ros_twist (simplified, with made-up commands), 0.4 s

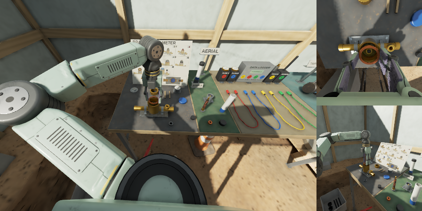R 624 46 123, -1 0 -100, -3 -100 0, 55. Camera 233 3 521, 65 3 -76, 4 -100 0

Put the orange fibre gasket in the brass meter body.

twist: {linear: {x: 0.002, y: 0.000, z: -0.016}, angular: {x: 0.00, y: 0.00, z: 0.00}}
gripper: {position: 0.053}
